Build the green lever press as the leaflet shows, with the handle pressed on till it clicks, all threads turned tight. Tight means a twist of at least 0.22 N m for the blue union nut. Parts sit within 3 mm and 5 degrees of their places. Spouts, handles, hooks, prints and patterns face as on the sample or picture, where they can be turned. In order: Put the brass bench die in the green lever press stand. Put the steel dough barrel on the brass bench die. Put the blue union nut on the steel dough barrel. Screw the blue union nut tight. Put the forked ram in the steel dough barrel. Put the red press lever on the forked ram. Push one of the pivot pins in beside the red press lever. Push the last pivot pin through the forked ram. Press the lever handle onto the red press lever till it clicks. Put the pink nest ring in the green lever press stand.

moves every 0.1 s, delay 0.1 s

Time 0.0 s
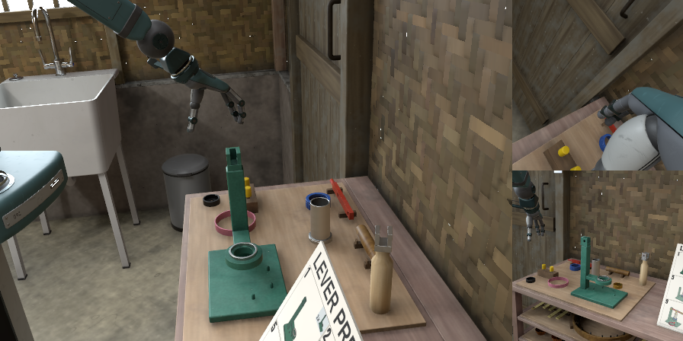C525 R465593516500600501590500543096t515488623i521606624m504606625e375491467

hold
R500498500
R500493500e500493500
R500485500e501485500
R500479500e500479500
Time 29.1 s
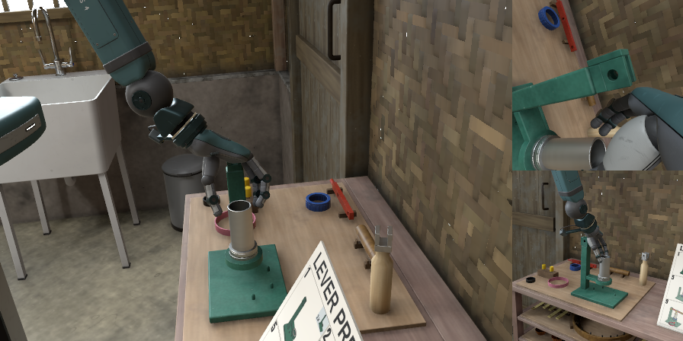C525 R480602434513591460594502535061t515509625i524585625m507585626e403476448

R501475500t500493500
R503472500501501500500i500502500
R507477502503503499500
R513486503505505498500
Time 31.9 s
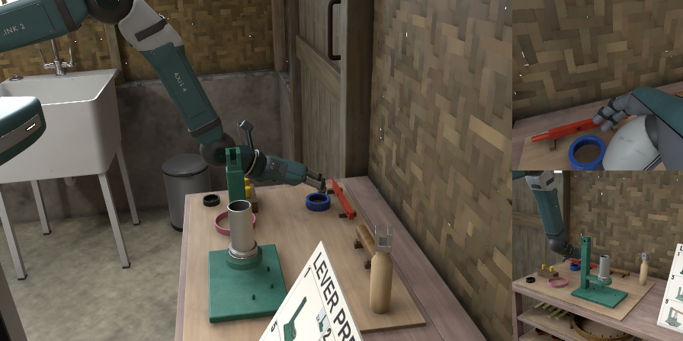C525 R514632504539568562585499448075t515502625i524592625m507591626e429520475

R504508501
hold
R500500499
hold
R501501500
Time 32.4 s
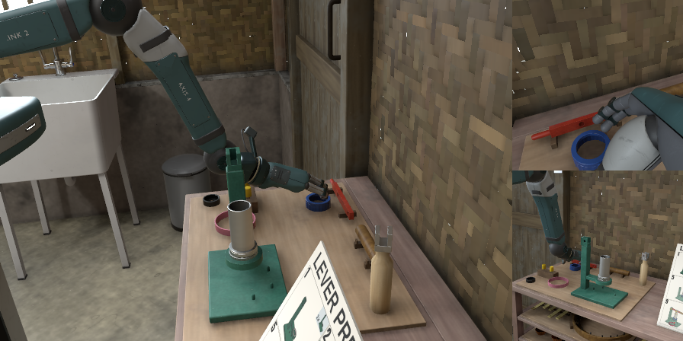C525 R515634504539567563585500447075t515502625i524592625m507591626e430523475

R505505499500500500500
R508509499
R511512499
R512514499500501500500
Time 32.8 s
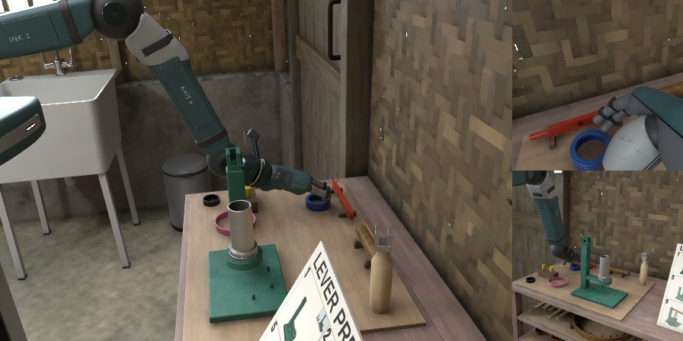C525 R518637504539567563585500447075t515502625i524592625m507591626e431527475

R511513498
R508510498
R504506499
R501502499
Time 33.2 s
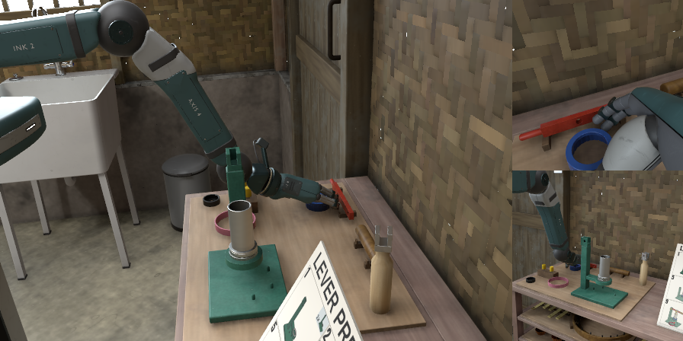C525 R522641504540567563584500446075t515502625i524592625m507591626e432533475

hold
Rm499501500
Rt500504500i500495500m499495500
hold
Rt500504500i500495500
Rt500504500i500495500m500495500
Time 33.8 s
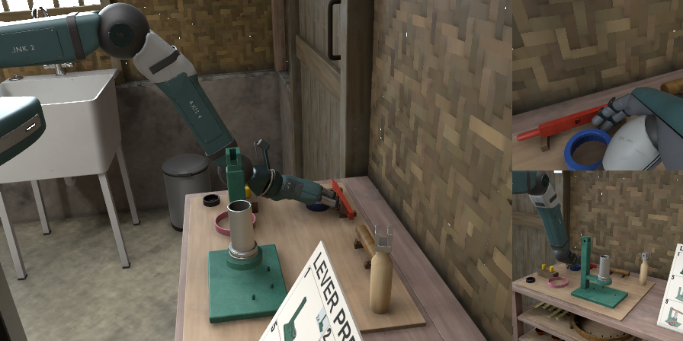C525 R522642504540567563584500446067t515505625i524587625m507588625e432533475

Rt500504500i500495500m500495500
Rt500504500i500495500m499495500
Rt500504500i500495500m499495500
Rt500504500i500495500m499495500
Rt500504500i500495500m499495500
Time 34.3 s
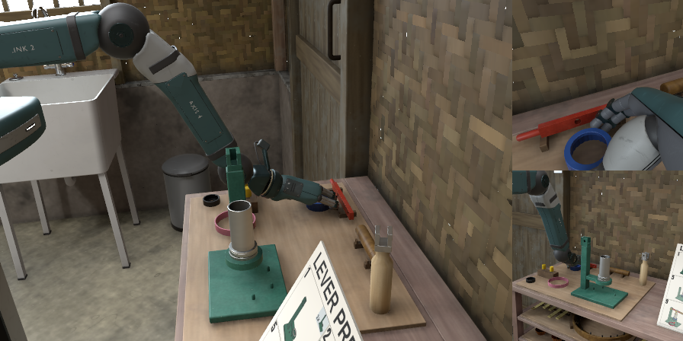C525 R522642504540567563584500446056t515510625i524580626m507582626e432533475

Rt500499500i500501500m500495500
R500501501i500501500m500494500
hold
Rt500505500i500497500m499499500
Rt500512499i499494499m499497498
Rt501518498i499492499m499494498
Rm499493498
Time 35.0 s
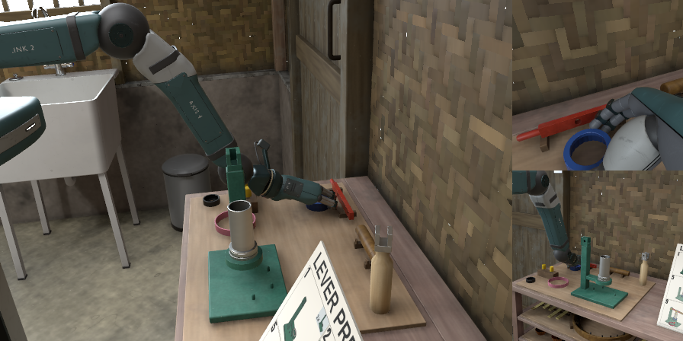C525 R522642504540567563584500446054t515510624i524579625m507580625e432533475

Rt501517498i499491499m499491498
hold
hold
R500492500
R499483499
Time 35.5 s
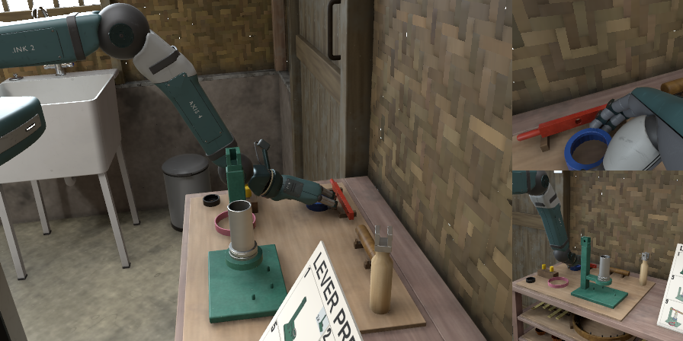C525 R522642504540567563584500446053t515511624i523579625m506579625e431532475

R497473495500501499500
R493466489500502500500
R490460484500502500500
R487456480500503500500
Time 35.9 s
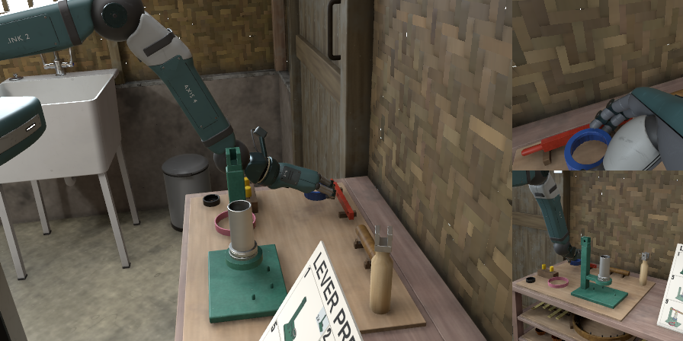C525 R520629500541567562583500445053t515511624i523579625m506579625e429518472

R486455478500503500500
R486455478500503500500
R486456476500504500500
R485457474500504500500
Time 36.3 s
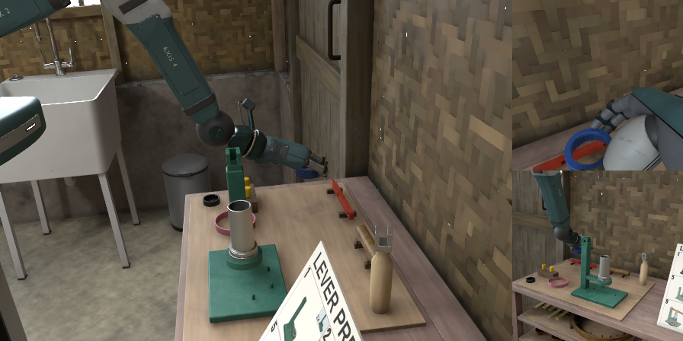C525 R514610490544567560581499441053t515511624i523579625m506579625e422499467

R485460470500505501500t500516498i500491499m500492499
R486464466500506501500
R487470461500507500500
R488476457500508500500
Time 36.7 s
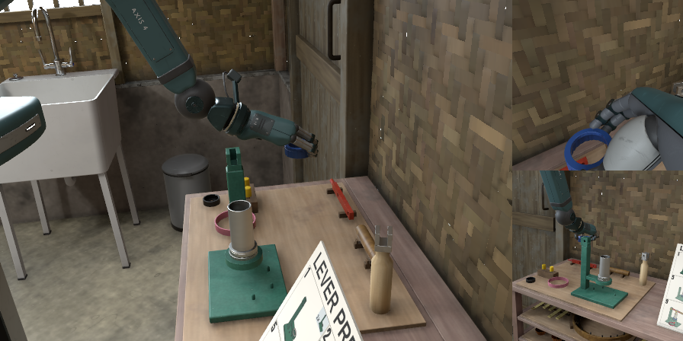C525 R508593476549567556575500434053t515511624i524579625m506579625e412484460

R489483453500509500500
R489490450500509500500
R486495450500509500500
R481498452500509500500
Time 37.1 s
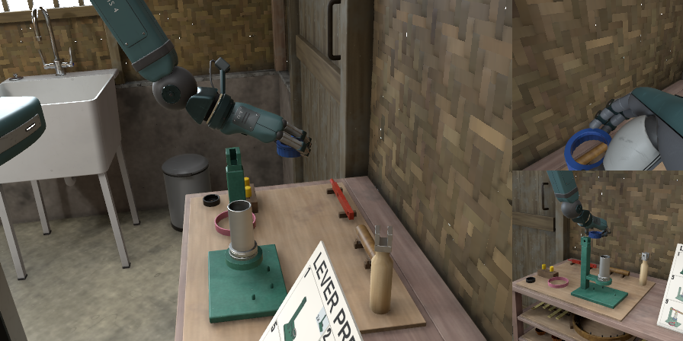C525 R504587456556567549566500425053t515511624i524579625m506579625e407479452

R475500457500509500500
R470503462500508500500
R465505469500507500500
R461508475500506500500
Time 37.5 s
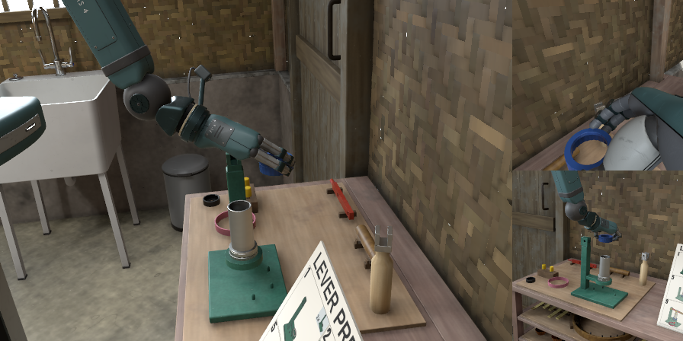C525 R493587438562567542556500417053t515511624i524579625m506579625e403476446

R467511482500505500500
R476513487500504500500
R487515492
R494515497
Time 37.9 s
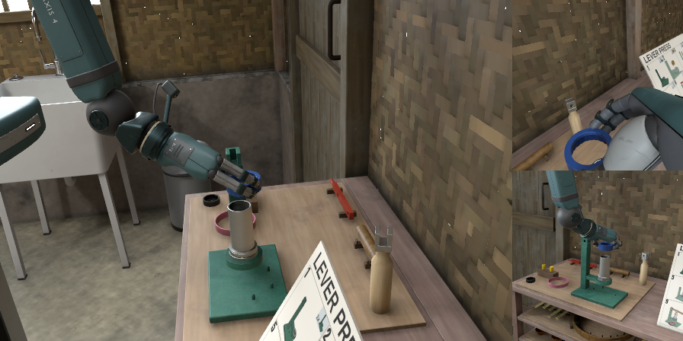C525 R480592430565566537550500413053t515511624i524579625m506579625e403477442

R498510499500500501500
hold
hold
hold
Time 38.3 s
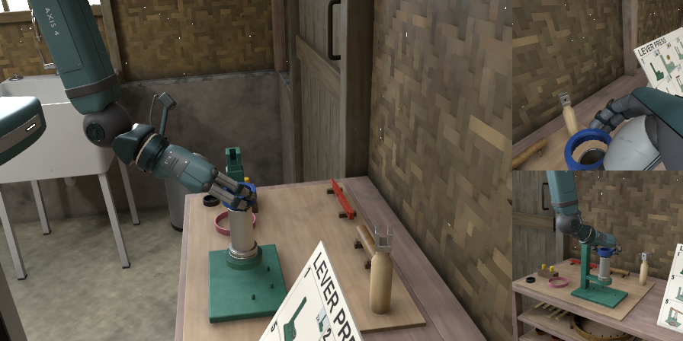C525 R480595430564567537550500413053t515511624i524579625m506579625e405478441

R500506499
R499511499
R499513499
R500513500
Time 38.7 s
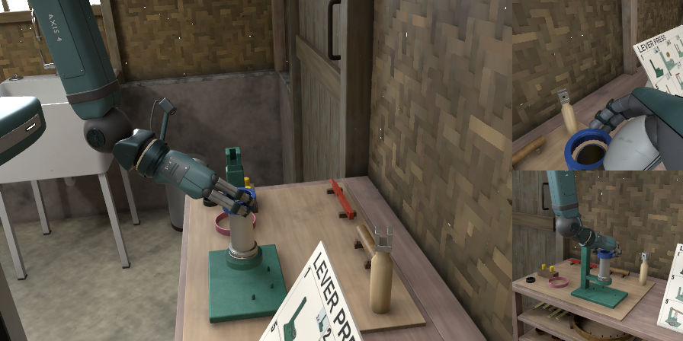C525 R479599430564567537549500413053t515511624i524579625m506579625e407481440

R500514500
R500516500
R500519499
R500523500
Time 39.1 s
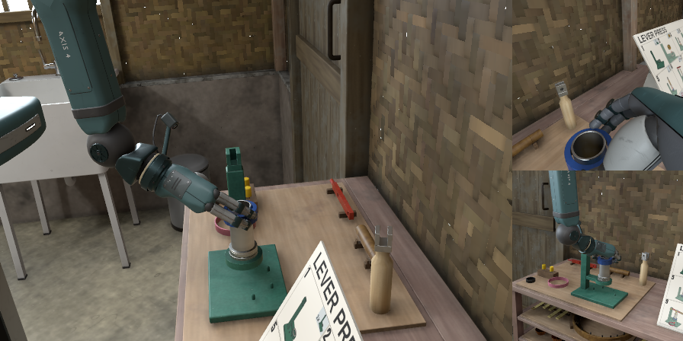C525 R480605430564567537550500413053t515511624i524579625m506579625e411485439

R500525500
R500524500
R499520499
R499515499
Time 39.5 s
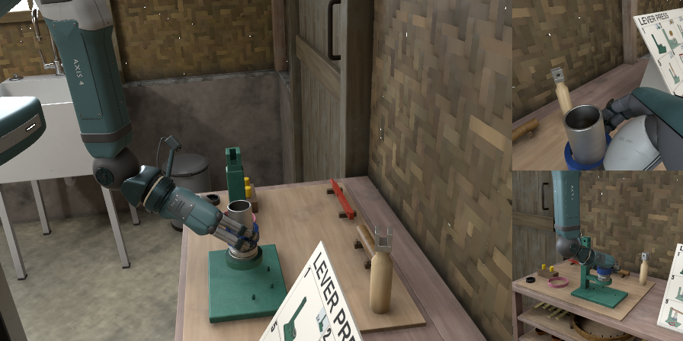C525 R480616430564567537550500413053t515511624i524579625m506579625e418496437

R499512500
R500510500
R500506500
hold
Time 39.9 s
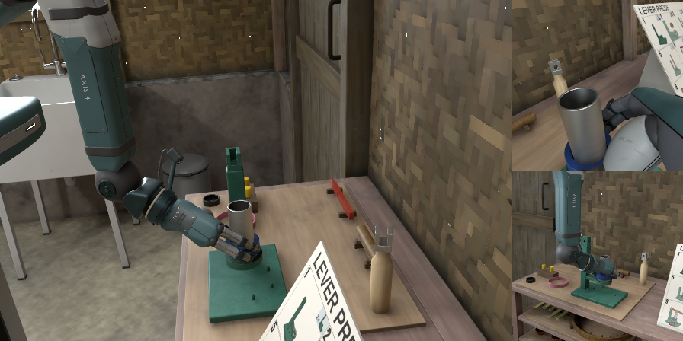C525 R479620430564567537550500413053t515511624i524579625m506579625e421500437

R500501500500500500500
hold
Rt500512499i499493499m500494499
Rt500504500i500498500m500498500
Rt500499500i500501500m500501500
Rt500497500i500503500m500503500
Rt500495500i500505500m500505500
Rt500492500i500510500m500510500
Rt500496500i500508500m500508500
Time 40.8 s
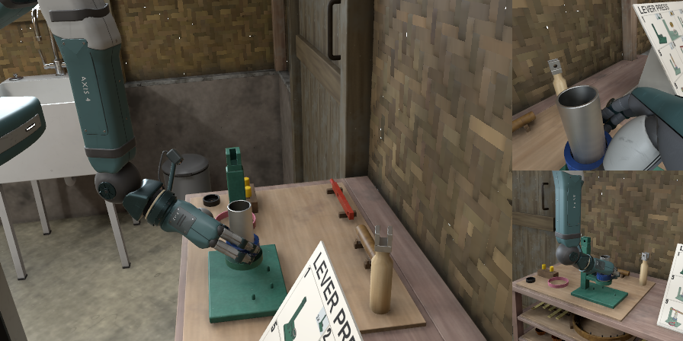C525 R479621430564567537550500413061t515507624i524583625m507583625e421500437

Ri500504500m500504500
hold
hold
R501500501
R503501508499497502500
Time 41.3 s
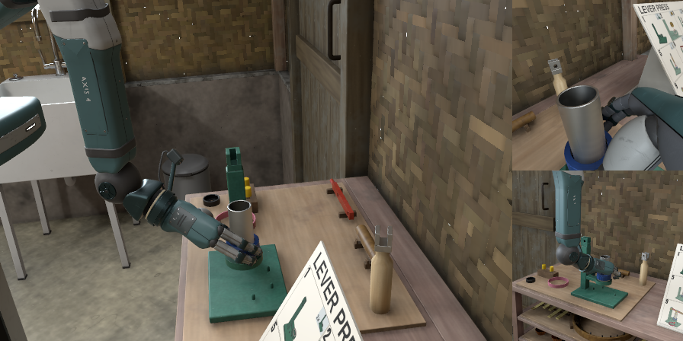C525 R480621430564567537550500413070t515504624i524589625m507589625e421500437

R503502513497495504500
R492502504498498504500
R478501494499502502500
R469500497
